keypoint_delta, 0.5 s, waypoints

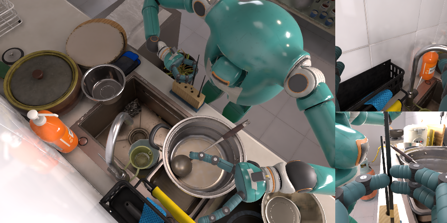R 135 813 536, 70 0 -71, -71 0 -70, 0, tips 0 -11 130, 12 7 131, -12 7 131. L 97 577 78, -99 7 -9, -9 4 100, 126, tips 0 75 145, 12 -74 147, -12 -74 147. Base. Camera 1228, 3 91 42, 100 -4 0

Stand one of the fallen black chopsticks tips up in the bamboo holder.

R506504498498500496504500502t500503498i500498499m500496498 L500500500 B500500500
